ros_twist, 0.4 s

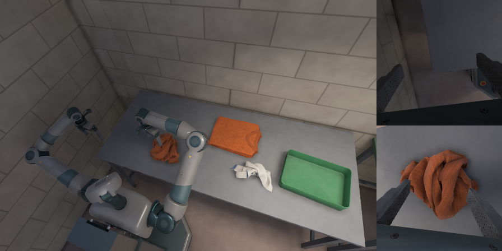R 487 36 241, 0 0 -100, 38 93 0, 100. L 421 512 181, 0 0 -100, 0 -100 0, 128. Base. Camera -42 -505 1342, 52 27 -81, 33 -94 -10

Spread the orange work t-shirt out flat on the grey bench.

right_twist: {linear: {x: -0.040, y: 0.019, z: -0.068}, angular: {x: -0.01, y: -0.01, z: -0.68}}
right_gripper: {position: 0.085}
left_twist: {linear: {x: 0.000, y: 0.000, z: 0.000}, angular: {x: 0.00, y: 0.00, z: 0.00}}
left_gripper: {position: 0.128}
cmd_vel: {linear: {x: 0.000, y: 0.000}, angular: {z: 0.000}}
